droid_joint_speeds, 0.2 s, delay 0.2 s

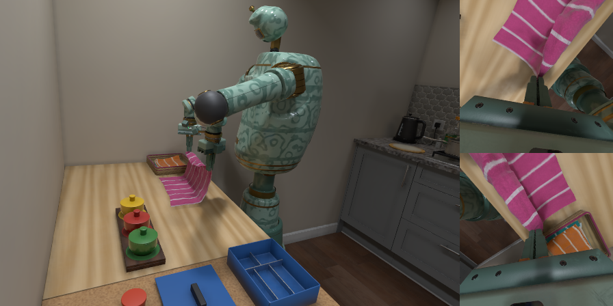R joints 39 38 -58 117 96 -122 18, 350 -155 158, -2 7 -100, 100 -4 -2, 1. L joints 76 33 -110 131 83 -88 80, 264 97 157, 2 -8 -100, -76 -64 3, 2. Torso joints 448. Base. Camera 351 1154 537, -15 -95 -28, -99 12 10

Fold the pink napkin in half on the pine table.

[-0.02, 0.01, 0.00, 0.01, -0.03, 0.02, -0.01, 1.00, -0.02, -0.01, -0.01, 0.00, -0.03, -0.01, 0.03, 0.95, 0.000, 0.000, 0.000, 0.00]
